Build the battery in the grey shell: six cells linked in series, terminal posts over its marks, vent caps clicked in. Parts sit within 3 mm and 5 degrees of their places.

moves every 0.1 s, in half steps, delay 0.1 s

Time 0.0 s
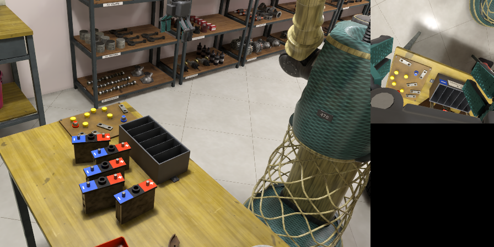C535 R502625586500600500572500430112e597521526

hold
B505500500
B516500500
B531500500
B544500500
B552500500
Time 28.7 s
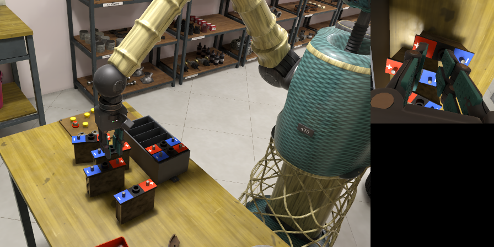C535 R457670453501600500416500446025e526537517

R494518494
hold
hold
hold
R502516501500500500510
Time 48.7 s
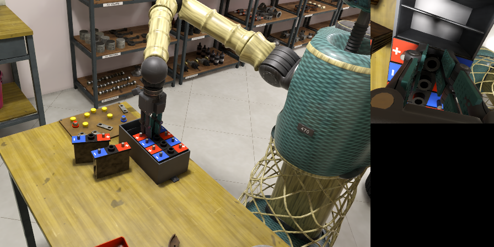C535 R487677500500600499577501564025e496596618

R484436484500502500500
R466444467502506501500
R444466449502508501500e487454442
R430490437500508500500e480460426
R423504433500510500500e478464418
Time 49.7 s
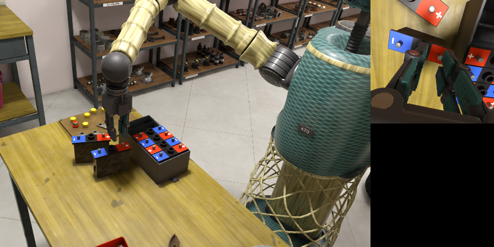C535 R459668475500600499585500553025e489581586

R494518494
hold
hold
hold
R502518501500500500510
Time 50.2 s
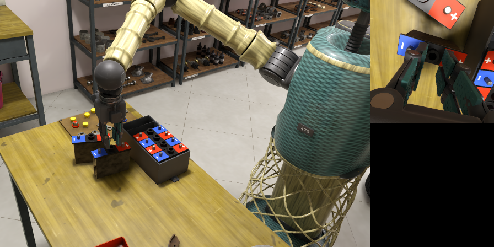C535 R457672473500600499585501552025e488581585

R500534500
R500534500
R500524500
hold
R503502499
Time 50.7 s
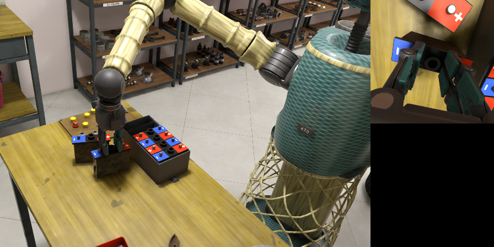C535 R457679473500600499585501552035e487583584

hold
hold
R500500500500500500465
hold
hold
hold
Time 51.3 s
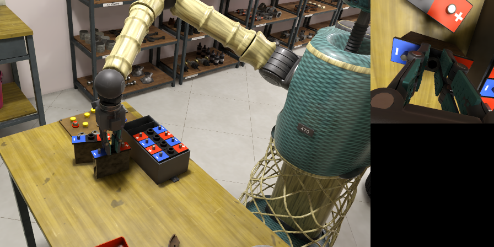C535 R457679473500600499585501552019e487583584

hold
hold
R502472501e504496509
R502442501e508488514
R502408497e514474515
R505380496e518468517
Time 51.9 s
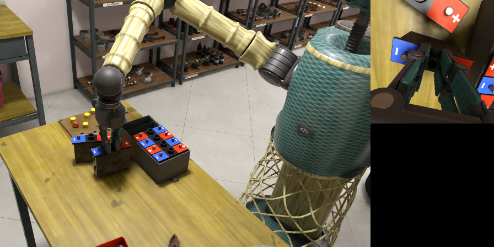C535 R457670474501600500586500552019e489581586

R509378501498498503500e520468521
R512390511498496503500
R526412536497494501500
R543432557498492499500
R555454573500492500500e522522586
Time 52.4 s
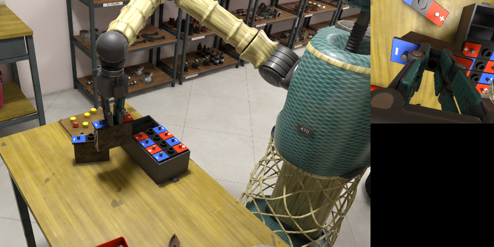C535 R462647482500600499583501556019e494576597

R558468575500492500500
R557482577500492500500
R557488577500492500500
R556502571500492500500e513578581
R550514561498492499500e505602572
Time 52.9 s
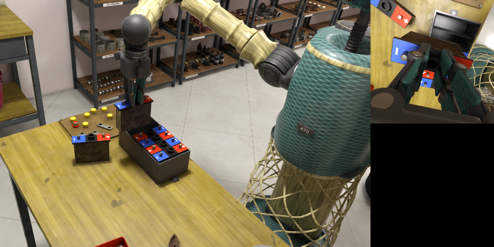C535 R475645501499600499579501561019e499591621

R530522540
R512522516500498500500
R507508500
hold
R507484495500500500500
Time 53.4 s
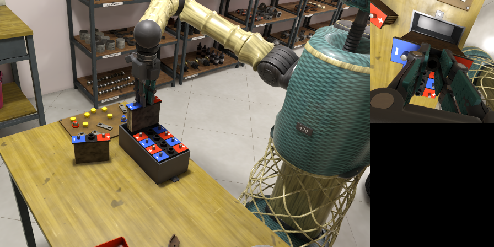C535 R480652508499600499577501563019e499600626

hold
R505490496
hold
hold
hold
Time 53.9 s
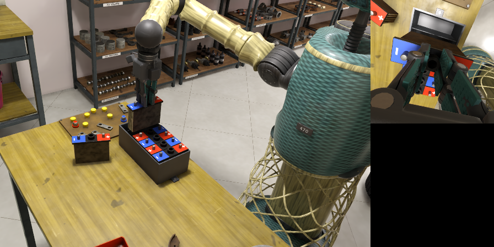C535 R481651507499600499577501563019e499601627

hold
hold
R503496499
R505504499
R506510497
